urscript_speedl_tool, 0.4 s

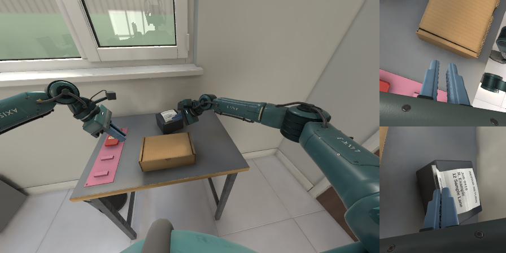R -73 377 546, -71 62 34, -34 -72 60, 0. L -254 334 367, 43 89 15, 34 0 -94, 13. Base. Camera 1185, 0 62 79, 100 0 0

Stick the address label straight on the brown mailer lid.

speedl(in_tool([0.024, 0.048, -0.049, 0.00, 0.00, 0.00]), a=5) # right
rq_move(254) # right
speedl(in_tool([0.000, 0.000, 0.000, 0.00, 0.00, 0.00]), a=5) # left
rq_move(225) # left
set_base([0.000, 0.000, 0.000])
